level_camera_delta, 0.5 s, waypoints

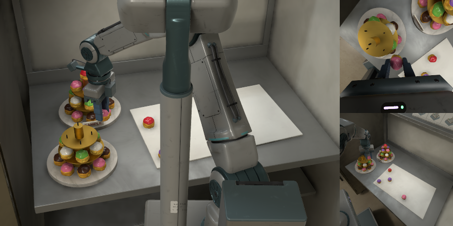R -194 899 1174, 0 100 0, 35 0 94, 32. Camera 1068, 1 61 79, 100 -1 0

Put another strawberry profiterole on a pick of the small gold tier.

R461483473500500500497
